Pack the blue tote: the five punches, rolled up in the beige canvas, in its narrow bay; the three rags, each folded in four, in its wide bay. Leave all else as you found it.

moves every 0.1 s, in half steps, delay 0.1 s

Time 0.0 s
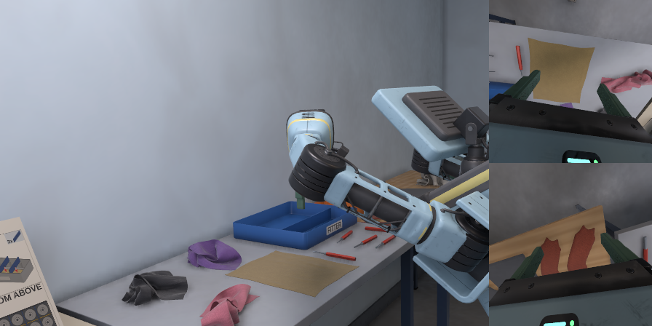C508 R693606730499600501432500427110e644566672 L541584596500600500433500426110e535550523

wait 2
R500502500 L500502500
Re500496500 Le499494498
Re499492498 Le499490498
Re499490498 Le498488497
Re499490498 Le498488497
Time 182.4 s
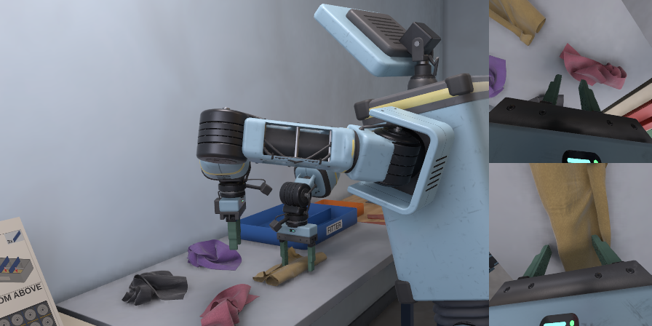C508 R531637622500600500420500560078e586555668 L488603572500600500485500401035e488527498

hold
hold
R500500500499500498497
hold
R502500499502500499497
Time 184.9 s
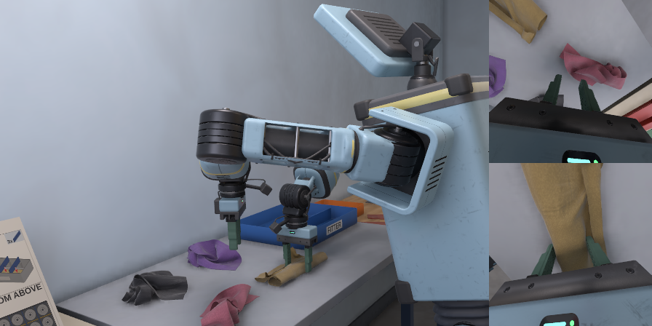C508 R531637622500600500420500560057e585554668 L488603572500600500485500401035e488527498

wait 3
R500498500
R500494500
R500492500
R500490500
R500490500
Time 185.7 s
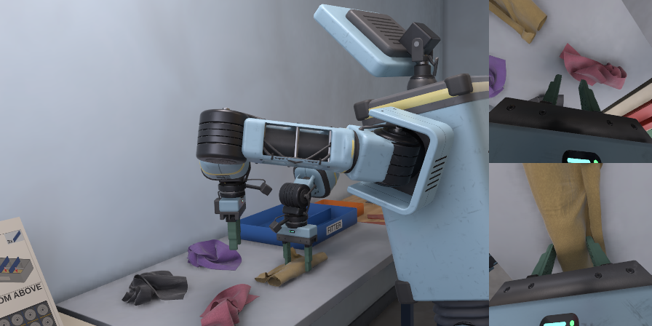C508 R531636622500600500420500560057e585554668 L488603572500600500485500401035e488527498

R498488501500502500497
R500486503
R500484503500500500497
R501484502
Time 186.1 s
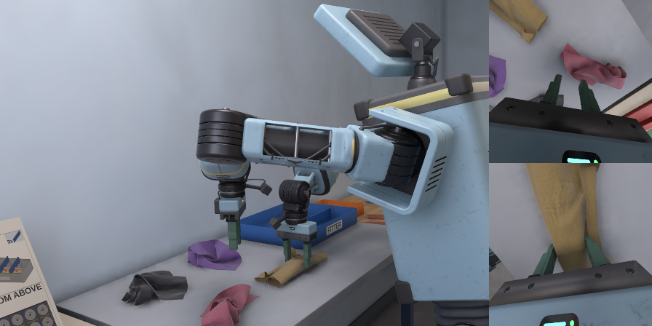C508 R531634622500600500420500561053e586552669 L488603572500600500485500401035e488527498

R498482501500500500497
R498480501
R500482503500500500497
R501490502
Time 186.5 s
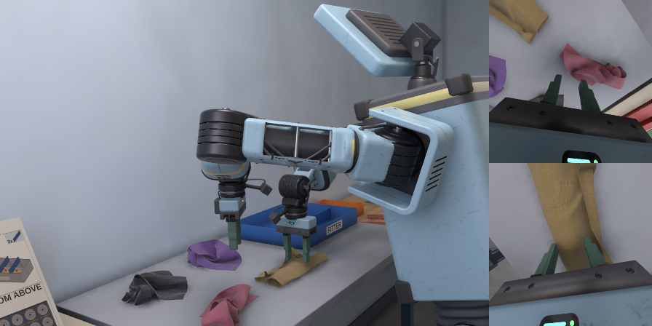C508 R531630622500600500420500560049e586550669 L488603572500600500485500401035e488527498

R500496500500500500497
R500500500
R500500500500500500497
hold
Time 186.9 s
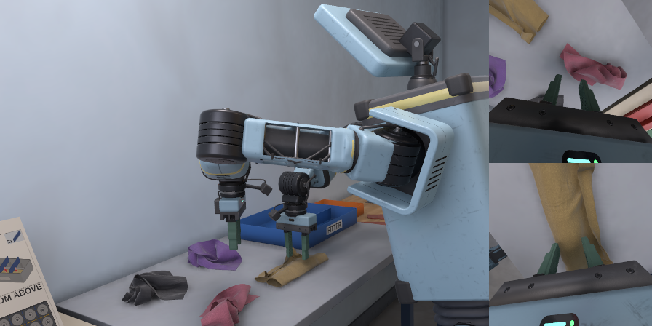C508 R531628623500600500420500560043e586549670 L488603572500600500485500401035e488527498

R500500500500500500497
hold
R500500500500500500497
hold
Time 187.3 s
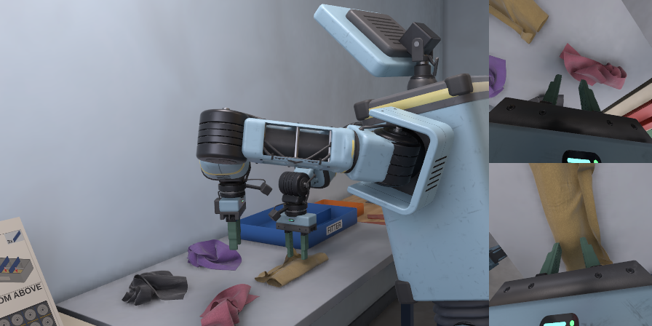C508 R531628623500600500420500560037e586549670 L488603572500600500485500401035e488527498

R500500500500500500497
hold
R500500500500500500497
hold
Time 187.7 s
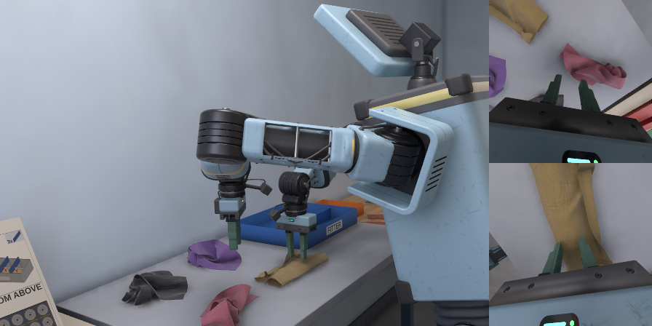C508 R531628623500600500420500560031e586549670 L488603572500600500485500401035e488527498

R500500500500500500497
hold
R500500500500500500497
hold
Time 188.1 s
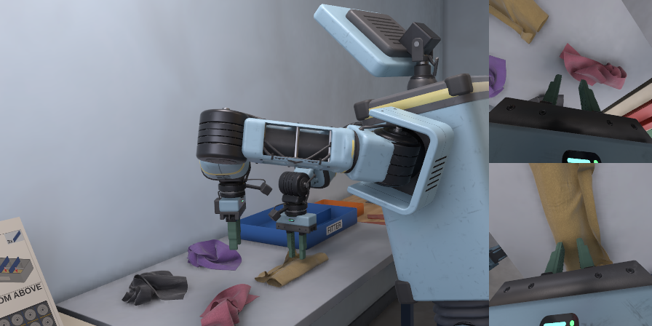C508 R531628623500600500420500560025e586549670 L488603572500600500485500401035e488527498

R500500500500500500504
R499502498
R500502497500500500526
R500502497
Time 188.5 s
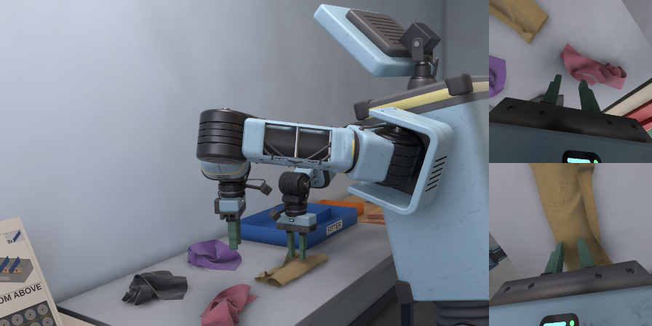C508 R531628623500600500420500561026e586549670 L488603572500600500485500401035e488527498

R500502500500500500538
R500504500
R500506500
R499510498
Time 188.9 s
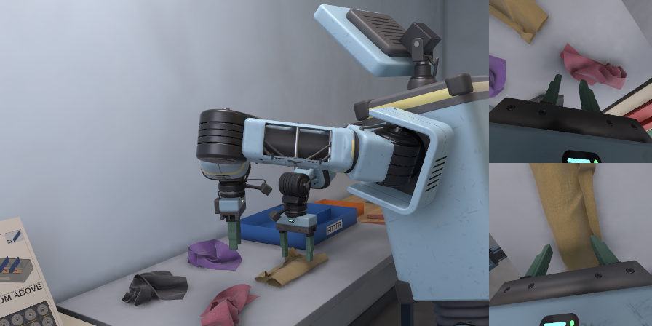C508 R531629622500600500420500560078e586550669 L488603572500600500485500401035e488527498

R500516500
R502522499
R500528500
R500532500
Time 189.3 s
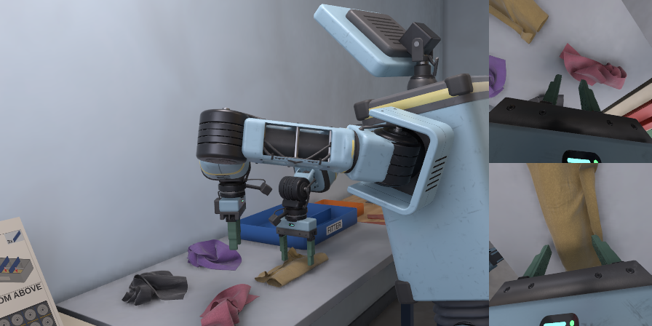C508 R531632622500600500420500561078e586552669 L488603572500600500485500401035e488527498

R500526500
hold
R500502500
hold
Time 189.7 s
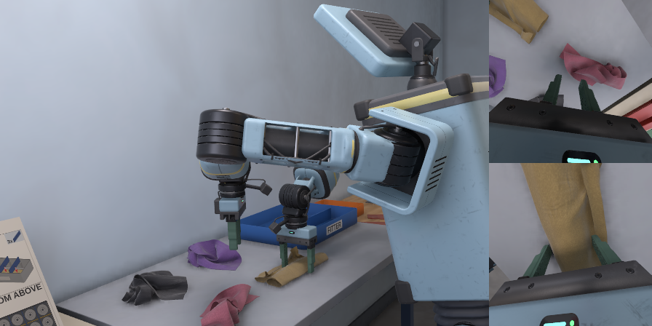C508 R531637622500600500420500561078e586555668 L488603572500600500485500401035e488527498

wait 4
R500502500
hold
R500504500
hold
R500502500
hold
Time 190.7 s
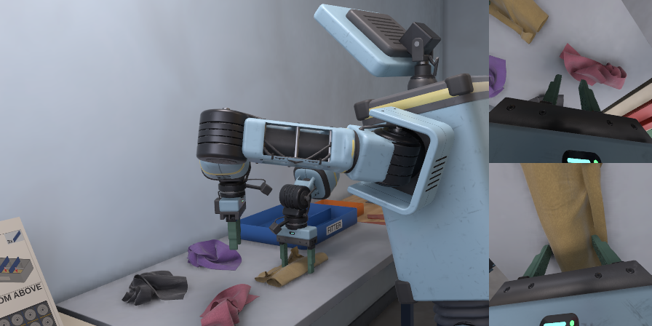C508 R531638622500600500420500561078e586555668 L488603571500600500485500401035e488527498

hold
R500502500500498500494
hold
R500502500499500498494
hold
R502502499500500500494
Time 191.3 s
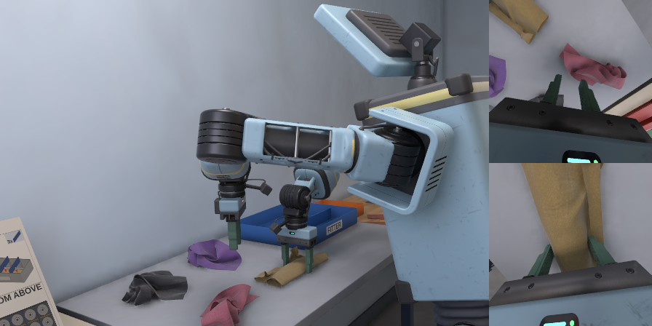C508 R531638622500600500420500560066e586555668 L488603572500600500485500401035e488527498

hold
R502502499499500498494
hold
R500502500500500500494
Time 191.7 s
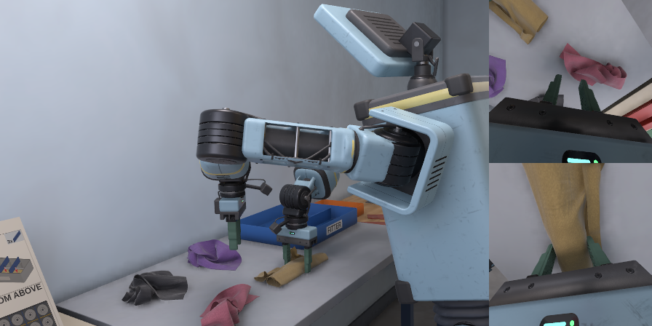C508 R531638622500600500420500560056e586555668 L488603572500600500485500401035e488527498

hold
hold
hold
hold
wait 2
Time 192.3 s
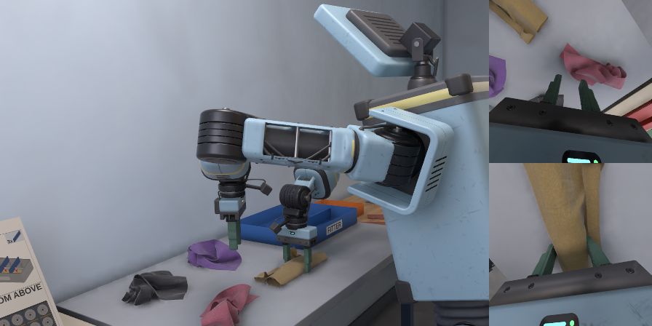C508 R531638622500600500420500560056e586555668 L488603572500600500485500401035e488527498

hold
hold
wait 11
R500500500
R501498502
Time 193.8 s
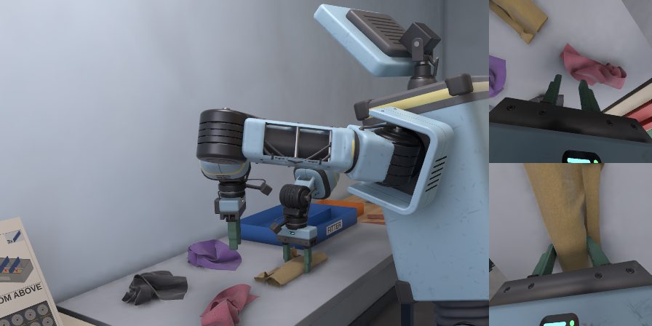C508 R531638622500600500420500560056e586555668 L488603572500600500485500401035e488527498

R501498502
R500498500500500497504
R500498500500502497504
R498496501500502500504
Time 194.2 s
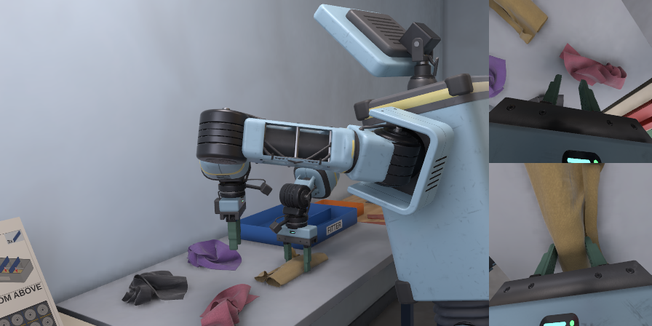C508 R531637622500600500420500560050e586555668 L488603572500600500485500401035e488527498

R500496500500500500504
hold
R500498500500500500504
hold
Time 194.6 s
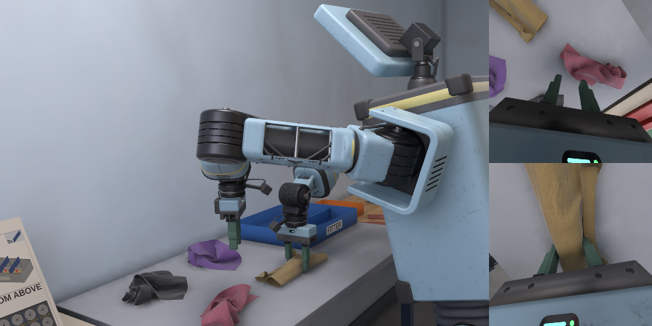C508 R531636622501600500420501560043e585554668 L488603572500600500485500401035e488527498

hold
R500502500
hold
hold
